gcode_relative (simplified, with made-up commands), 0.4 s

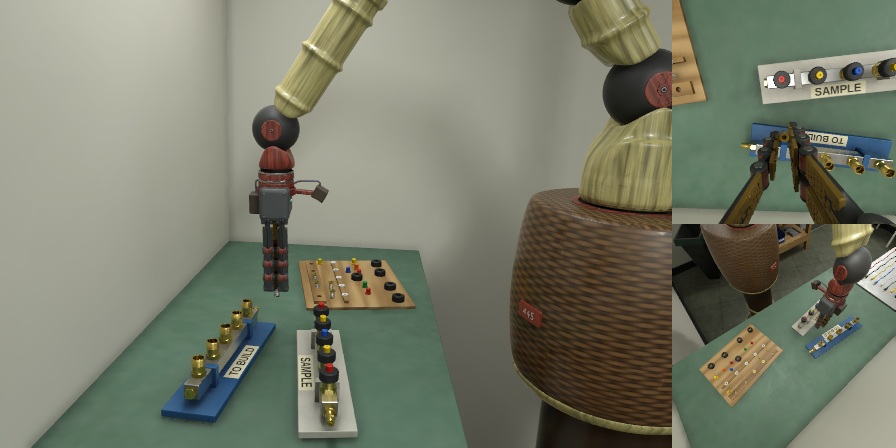R 601 -216 976, -1 0 -100, 26 97 0, 13. Base. Camera 771 769 1333, -27 -93 -24, -96 27 3

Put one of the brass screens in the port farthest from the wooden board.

G91 G1 X65.2 Y73.7 Z-0.3 A0.0 B0.0 C0.0 S10.6
